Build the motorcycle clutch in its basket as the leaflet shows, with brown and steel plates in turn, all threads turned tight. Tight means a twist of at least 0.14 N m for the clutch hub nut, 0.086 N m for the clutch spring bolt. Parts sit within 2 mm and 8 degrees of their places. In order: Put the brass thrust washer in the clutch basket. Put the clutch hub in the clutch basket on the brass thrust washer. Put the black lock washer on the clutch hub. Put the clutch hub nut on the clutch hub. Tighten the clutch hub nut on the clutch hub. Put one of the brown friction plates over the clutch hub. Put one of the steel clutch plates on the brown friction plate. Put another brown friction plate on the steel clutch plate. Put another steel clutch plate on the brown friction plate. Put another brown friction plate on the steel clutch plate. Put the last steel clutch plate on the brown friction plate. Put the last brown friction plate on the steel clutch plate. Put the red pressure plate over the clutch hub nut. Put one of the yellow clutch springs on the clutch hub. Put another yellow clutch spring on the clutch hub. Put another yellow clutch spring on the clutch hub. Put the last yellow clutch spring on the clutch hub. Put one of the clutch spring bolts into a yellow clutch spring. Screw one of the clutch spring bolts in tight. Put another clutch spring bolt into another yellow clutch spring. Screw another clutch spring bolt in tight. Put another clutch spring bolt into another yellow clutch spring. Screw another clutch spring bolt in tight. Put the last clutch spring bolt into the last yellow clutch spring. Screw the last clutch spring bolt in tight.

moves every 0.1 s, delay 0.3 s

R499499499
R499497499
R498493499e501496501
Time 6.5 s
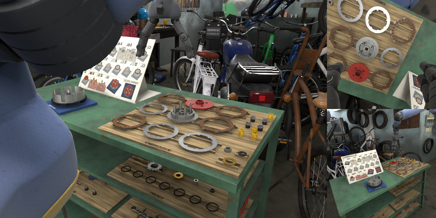C522 R500537478500600499403500525152t500408677i515590678m485590678e564421394

R498487499e501490501
R498482499e501485501
R499478499e501483500
R499472500e501480499
R499474500e501480500
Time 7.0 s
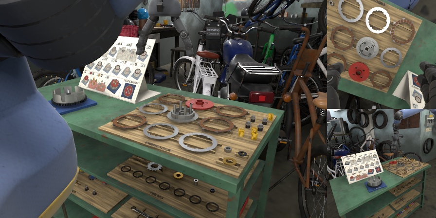C522 R500534478500600499403500525152t500408677i515590678m485590678e564418394

R498476499e501480501
R498478499e501481501
R498479499e501482501
R499479499e501482501
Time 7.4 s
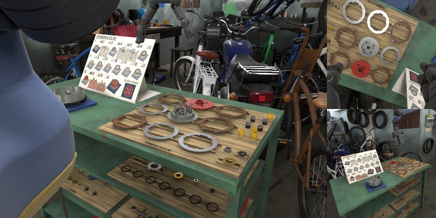C522 R501524478500600499403500525152t500408677i515590678m485590678e564409394

R499479499e502482501
R499477499e502481501
R498477499e501480501
R498476499e501480501
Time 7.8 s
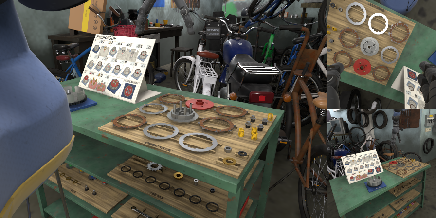C522 R500516478500600499403500525152t500408677i515590678m485590678e564401394

R498477499e501480501
R499477499e502481501
R499477499e501481501
R499478499e501481501
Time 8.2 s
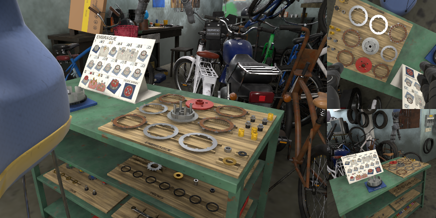C522 R500506478500600499403500525152t500408677i515590678m485590678e564391394

R498477499e501481501
R498477499e501481501
R498477499e501481501
R499480499e502482502
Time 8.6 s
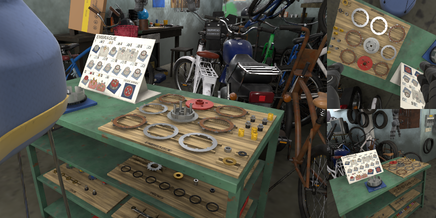C522 R501497478500600499403500525152t500408677i515590678m485590678e564382394

R499485499e502485503
R498491499e502491502
hold
hold
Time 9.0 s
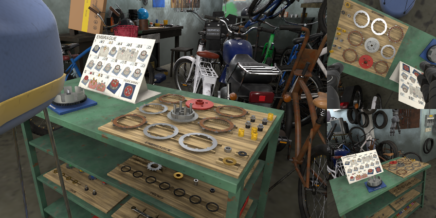C522 R501489478500600499403500525152t500408677i515590678m485590678e564373394

hold
hold
hold
B499503500
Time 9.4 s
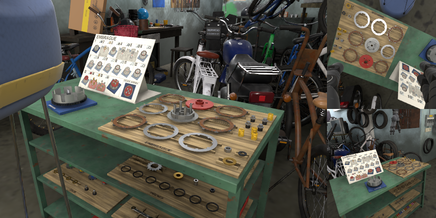C522 R500487478500600499403500525152t500408677i515590678m485590678e564371394

B496513500
B491527500
R494497499 B487538500
B486540501
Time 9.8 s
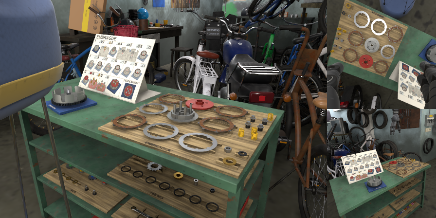C522 R500487478500600499403500525152t500408677i515590678m485590678e564371394

B489533501
B494518500
hold
hold
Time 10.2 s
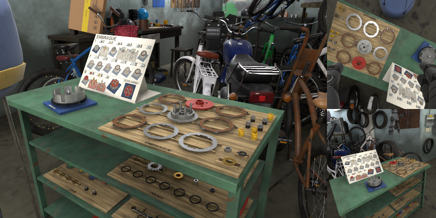C522 R482486477500600499403501525152t500408677i515590678m485590678e549370394

hold
hold
hold
hold
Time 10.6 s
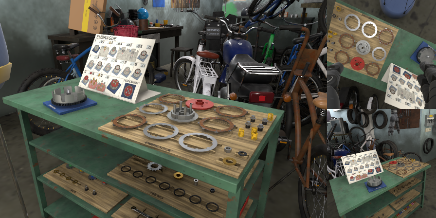C522 R483487477499600499403500525152t500408677i515590678m485590678e545371393

hold
hold
hold
hold
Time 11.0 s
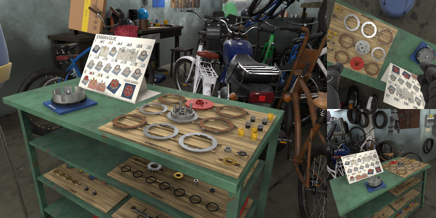C522 R480486477500600499403500525152t500408677i515590678m485590678e544370393

hold
hold
hold
hold
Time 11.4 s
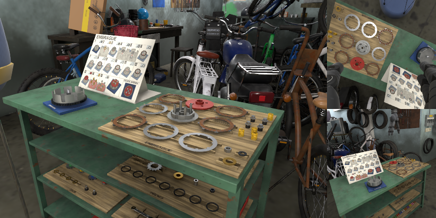C522 R481487477500600499403500525152t500408677i515590678m485590678e545371393

hold
hold
hold
hold
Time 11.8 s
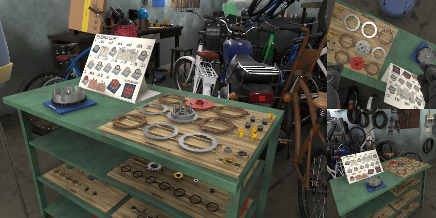C522 R481487477500600499403500525152t500408677i515590678m485590678e545371393

hold
R503506492500501500500t500506500i500494500m500494500
R509515485500504500500t500512500i500488500m500488500
R516524477500510500500t500511500i500489500m500489500
R520530471500517500500t500509499i500490499m500490499e527523483
R524536466500523500500t500507500i500489500m500489500e530527479
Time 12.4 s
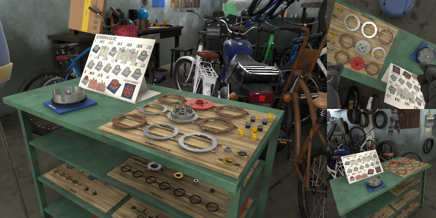C522 R481488476500600499403500526152t500410677i515589678m485589678e546371393

R526540462500526500500t500506500i500489500m500489500e533531475
R527543461500528500500t500506500i500488500m500488500e534535473
R527543460500528499500t500507500i500489500m500489500e533536471
R527543460500528499500t500507500i500489500m500489500e531537469
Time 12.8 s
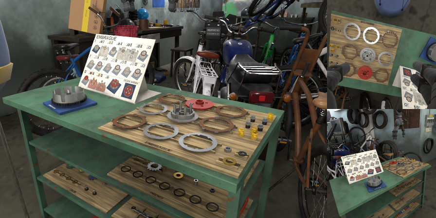C522 R490500465500600499412500547127t500423677i515573678m485573678e556380385

R527542461500527500500t500508500i500488500m500488500e529537466
R528542461500527500500t500509500i500488500m500488500e527538465
R528543460500527499500t500509499i500488496m500488496e526538463
R527543460500528499500t500509500i500488490m500488490e524540461
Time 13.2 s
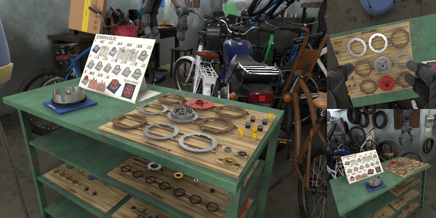C522 R502519449500600500437500578105t500432677i515559678m485559678e569394374

R527543460500528500500t500509500i500487484m500487484e521540458
R528542461500527500500t500509500i500490486m500490486e520539453
R528543460500527499500t500511494i500497493m500497493e517540453
R528543460500527499500t500512488i500498497m500498497e514540451
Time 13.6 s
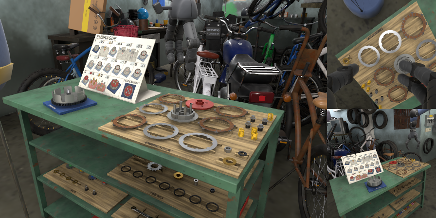C522 R514538432500600500473500596078t500442676i515543674m485543674e580410358

R527543461500528499500t500512484e512539448
R527543462500527499500t500510490e508538450
R526543463500526499500t500509500i500494498m500494498e505535451
R523540467501522499500t500499502i500499500m500499500e502531455
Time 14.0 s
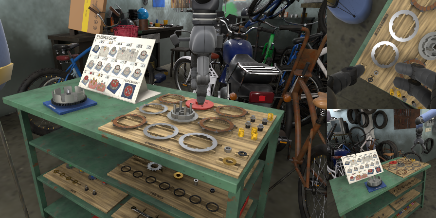C522 R527556416499600499513501599055t500456671i515534661m485534661e587426339

R519536471501517499500t500500498i500499500m500499500
R515530477500510499500t500503495i500497499m500497499
R511525484t500500496i500502500m500502500
R506519490t500499498
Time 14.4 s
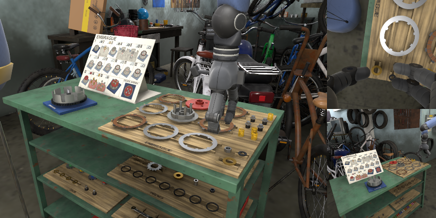C522 R538575401500600500548500588041t500467664i515530659m485530659e589440320

R503513494
R500505497
hold
hold
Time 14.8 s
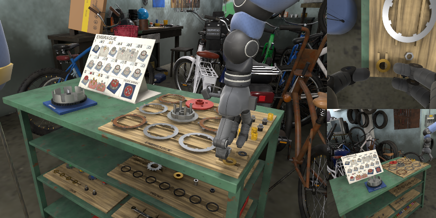C522 R543586394500600499556500583043t500466659i515531659m485531659e589445314

Re499509490
R499499500
Re499510491
hold
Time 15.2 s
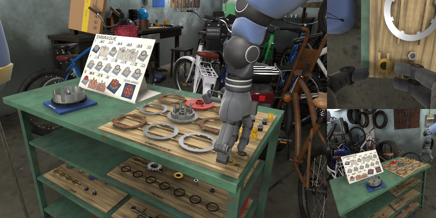C522 R543588393500600500556500583045t500465659i515533660m485533660e589446313

hold
R500504502
R500511504e500503508
R499514504e501507506
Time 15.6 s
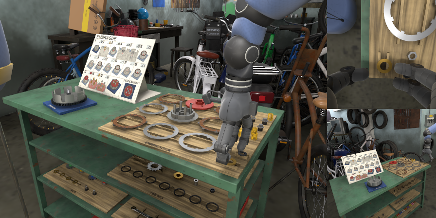C522 R543588393500600500556500583045t500465659i515533660m485533660e589448312

R499513501e500509502
R499510499
R499506499
hold
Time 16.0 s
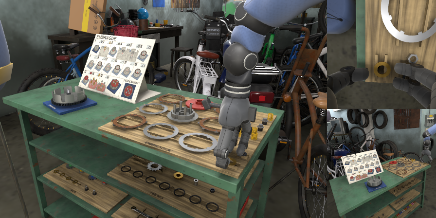C522 R544593395500600499555500583045t500465659i515533660m485533660e589449315

hold
hold
hold
hold
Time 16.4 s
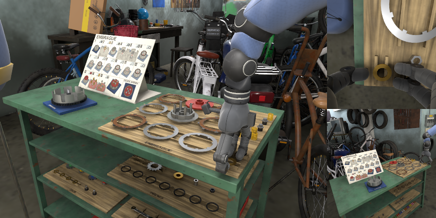C522 R544596395500600500556500583045t500465659i515533660m485533660e589451316

R498498499
R497498499
hold
hold
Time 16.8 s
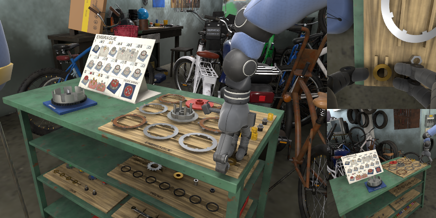C522 R544596395500600500556500583045t500465659i515533660m485533660e589451316

hold
Rt500503500i500495500m500496500
hold
Rt500506500m500495500
Rt500505500i500496500m500496500
Rt500504500i500496500m500496500
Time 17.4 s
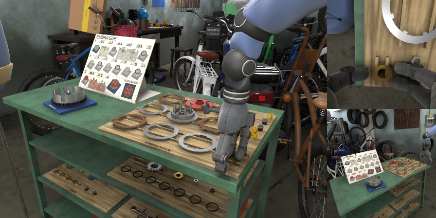C522 R543596395500600500555500583044t500466659i515532660m485532660e589451316

Rt500503500i500496500m500496500
Rt500503500i500496501m500496501
Rt500503500i500496501m500496501
Rt500503500i500495500m500495500
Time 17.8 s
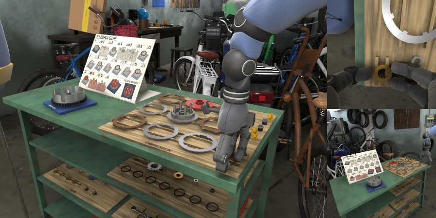C522 R543596395500600500556500583032t500472659i515526660m485527660e589451316

Rt500499500i500499500m500499500
Rt500501499i500499499m500499499
Rt500502498i500499499m500499499
R499496499
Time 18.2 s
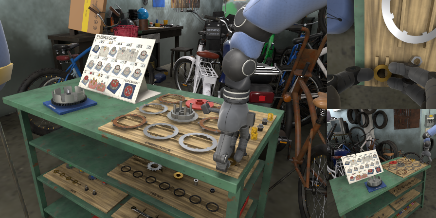C522 R543596395500600500555500583025t500474659i515522660m485522660e589451316

R499492500t500503499i500497499m500497499
R499487500e499503488
R498481500t500502500e499504485
R498479498e499502485
R499481500t500503499i500498499m500498499e499501488
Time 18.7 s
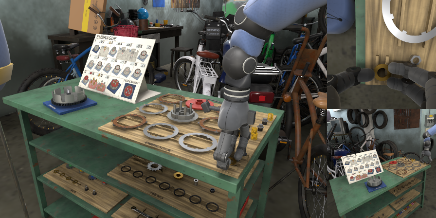C522 R543594395500600500555500583022t500476658i515521660m485521660e589451315

R499486500500500500500
Rm500497500
R499497500
hold
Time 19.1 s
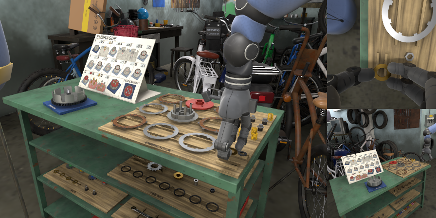C522 R543586394500600500556500583022t500476658i515520659m485521659e588452310

hold
R492492505
R484485511500499500500
R472483521500495500500
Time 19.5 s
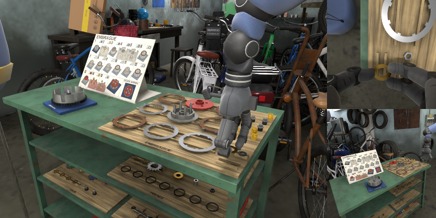C522 R543586395500600500556500583021t500476658i515520659m485520660e588452309

R463486529500491500500
R455490535499487500500e501496564
R450492540500485500500e497495572
R448492542500484500500e493496575
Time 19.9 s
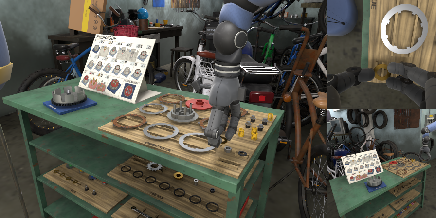C522 R536581401500600500552500586021t500476658i515520659m485520660e589451316

R447494541500485500500e489498575
R447495540500485500500e484498575
R447496540500485500500
R447496541500484500500
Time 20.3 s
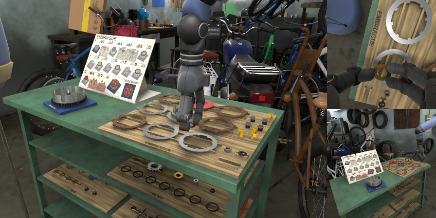C522 R515578418500600500532500595021t500476658i515520659m485520660e588450346

R447497541500484501500e471500567
R447497541500485501500e469500563
R448497541501485500500e466501560
R447498541501485500500e462502558
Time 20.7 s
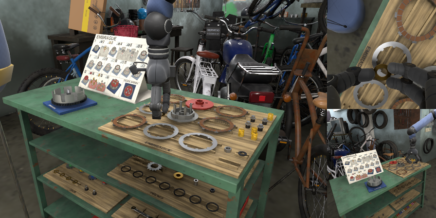C522 R494577435501600500510500599021t500476658i515520659m485520660e578449379

R447498541501484500500i500498501m500498499e460500555
R447498542501484500500e459501551
R448498541501485501500e456502547
R448497541500485501500
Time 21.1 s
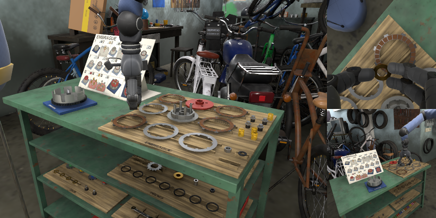C522 R472577453500600500488501599021t500476658i515520659m485520660e563449407

R448497541501485500500
R447498541501484500500e450501541
R447498541501484500500e449500537
R447498541501485500500
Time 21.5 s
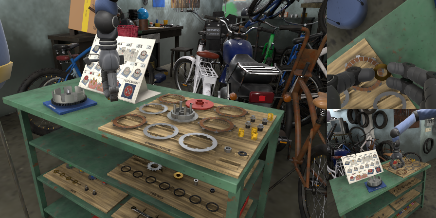C522 R450576470500600499466501594021t500476658i515520661m485520660e543449429

R448498540501485500500
R449499541501485500500
R450499540501486500500e446498527
R454500536501489500500
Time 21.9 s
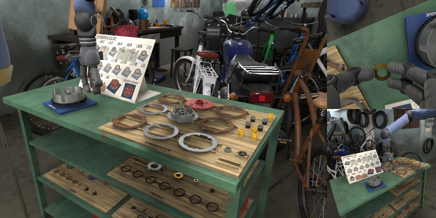C522 R429576488500600499446501584021t500476658i515520661m485520660e521449445

R459500531501493500500
R467501525
R474500520502499501500e472502509
R482501514e480502507
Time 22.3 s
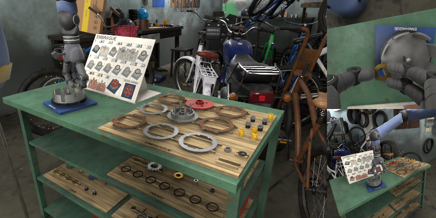C522 R409577504501600499431501573021t500476658i515520661m485520660e498449456

R487501508
R494501503
hold
R499499500
